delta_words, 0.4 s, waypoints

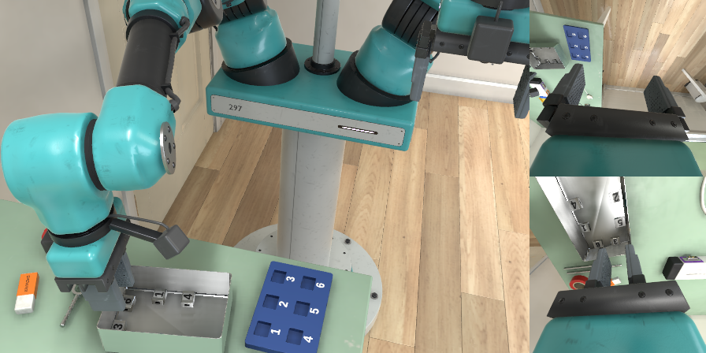R -170 517 406, 13 99 -4, -10 -3 -99, 25. L 219 300 498, 0 100 0, 96 0 -29, 94. Camera 612, 1 65 76, 100 -2 0

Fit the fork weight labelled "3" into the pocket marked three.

R right 8 down 73 away 5 tipaway 2 cw 1 L right 0
